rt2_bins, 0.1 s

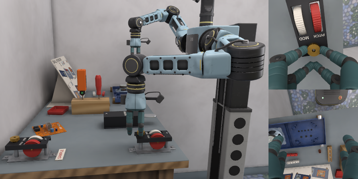R 381 -255 255, 0 0 -100, 0 100 0, 112, tips 19 -66 131, 19 66 131, -19 66 131, -19 -66 131. L 401 390 69, 0 0 -100, 7 100 0, 19, tips 18 18 130, 19 -17 131, -19 -4 130, -19 5 130. Base. Camera 428 1073 353, -3 -98 -20, -100 3 1

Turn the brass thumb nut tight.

0 128 128 128 128 128 128 0 128 128 128 128 128 128 128 128 128 128 128 128 128 127 128 128 128 117 246 128 128 128 128 128 128 128 128 128 128 128 128 128 128 128
